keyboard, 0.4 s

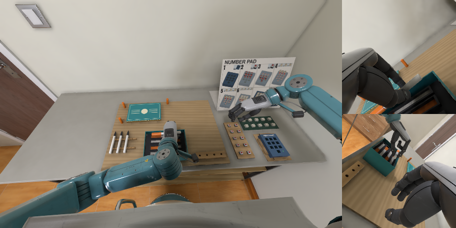R 301 438 321, -20 98 0, -98 -20 1, 26, tips 15 26 124, 24 67 125, 6 67 125. L 7 487 278, 5 91 41, 9 40 -91, 0, tips 15 -36 124, 16 -57 125, 7 -45 62. Base. Camera 1391, 0 78 62, 100 0 0

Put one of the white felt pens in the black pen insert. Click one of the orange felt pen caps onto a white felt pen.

L> a1 f6 w1 q1
